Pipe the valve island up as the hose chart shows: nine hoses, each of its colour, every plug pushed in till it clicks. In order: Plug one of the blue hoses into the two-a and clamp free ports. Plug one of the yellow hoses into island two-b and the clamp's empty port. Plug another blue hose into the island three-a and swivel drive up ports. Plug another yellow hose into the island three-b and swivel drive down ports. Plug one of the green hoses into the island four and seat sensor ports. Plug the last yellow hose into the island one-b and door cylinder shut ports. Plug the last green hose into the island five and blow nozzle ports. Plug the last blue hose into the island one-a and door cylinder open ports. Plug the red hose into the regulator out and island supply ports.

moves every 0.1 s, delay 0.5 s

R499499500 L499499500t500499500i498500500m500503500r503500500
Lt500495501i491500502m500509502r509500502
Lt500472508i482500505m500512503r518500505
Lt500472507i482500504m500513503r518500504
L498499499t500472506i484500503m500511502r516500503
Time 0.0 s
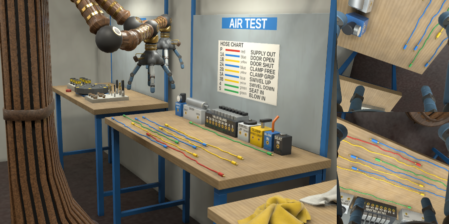C512 R480584806500600500490500600196t500390679i609500679m500609679r391500679e439522710 L496575960500600500510500400196t500610679i610500679m500390679r390500679e453512865

Lt500468501i489500501m500508501r511500501
Lt500464496i491500500m500507500r509500500
Lt500464493i493500500m500506500r507500500
Lt500466488i493500499m500506499r506500499
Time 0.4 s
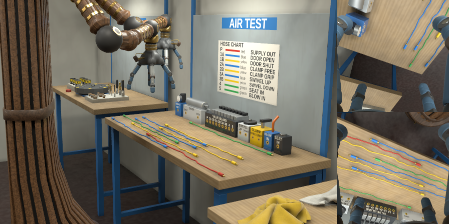C512 R480584806500600500490500600196t500390679i609500679m500609679r391500679e439522710 L496575960500600500510500400174t500593684i598500682m500400681r402500682e453512865

Lt500468485i494500499m500506499r506500499
Lt500472484i494500499m500506499r506500499
Lt500478488i494500499m500506499r506500499
Lt500482490i494500499m500506499r506500499
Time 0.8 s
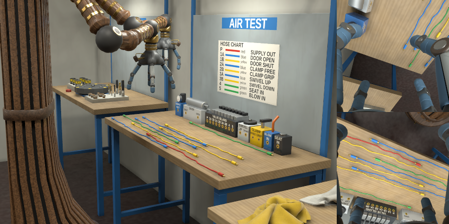C512 R480584806500600500490500600196t500390679i609500679m500609679r391500679e439522710 L496575960500600500510500400120t500551685i583500683m500411682r418500683e453512865

Lt500484491i495500499m500506499r505500499
Lt500484489i495500498m500506498r505500498
Lt500485489i496500498r504500498
L498499499t500484484i496500498m500503499r504500498
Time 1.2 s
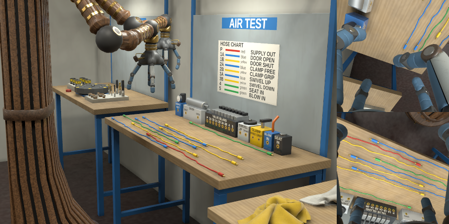C512 R480584806500600500490500600196t500390679i609500679m500609679r391500679e439522710 L496575960500600500510500400073t500511667i575500682m500418681r425500682e453512865

Lt500484476
Lt500484479
Lt500490484
Lt500495489
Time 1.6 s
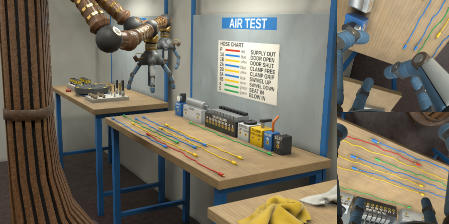C512 R480584806500600500490500600196t500390679i609500679m500609679r391500679e439522710 L496575960500600500510500400043t500489654i568500681m500426679r432500681e453512865

Rt500499498i498500499m500498499r502500499 Lt500499494
Rt500517505i482500505m500488503r518500505 Lt500500497
Rt500528508i482500505m500487503r518500505
Rt500528507i482500504m500487503r518500504
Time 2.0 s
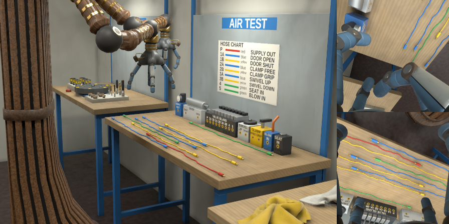C512 R480584806500600500490500600196t500390679i609500679m500609679r391500679e439522710 L496575960500600500510500400022t500469629i565500679m500428679r435500679e453512865

Rt500529504i488500502m500490502r512500502 Lt500500501
Rt500534499i492500501m500492501r508500501
Rt500536495i493500500m500494500r507500500
Rt500535491i495500499m500495499r505500499
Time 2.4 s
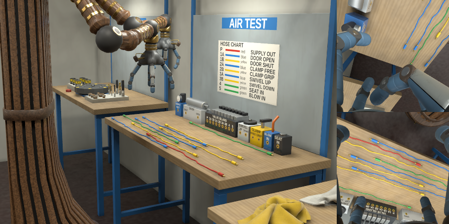C512 R480584806500600500490500600184t500399681i600500681m500603680r400500681e439522710 L496575960500600500510500400019t500466621i565500679m500428679r435500679e453512865

Rt500533487i495500499m500495499r505500499
Rt500531484i495500499m500495499r505500499
Rt500525486i494500499m500494499r506500499
Rt500520489i494500499m500494499r506500499
